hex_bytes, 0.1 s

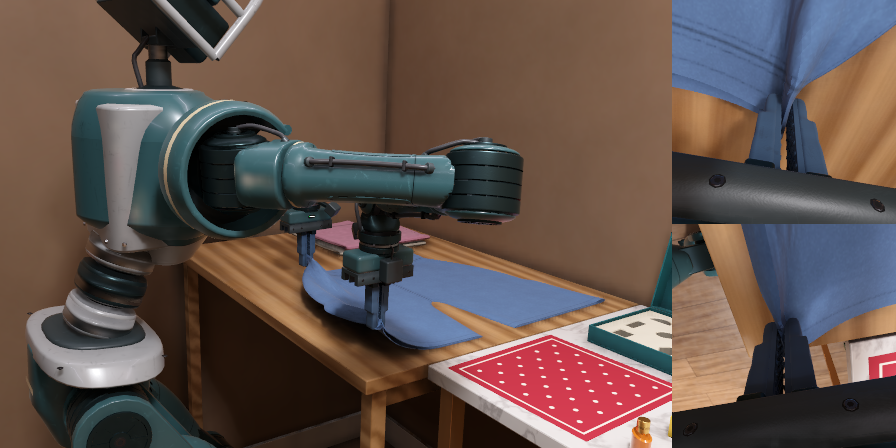R 72 397 1014, -1 100 1, 84 0 54, 4. L -61 422 1442, 1 100 0, -84 1 -55, 6. Base. Camera 1227, 0 23 97, 100 -2 0

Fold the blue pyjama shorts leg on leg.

80683877B800800800FFF8057DC7B3800800800EF4800800800
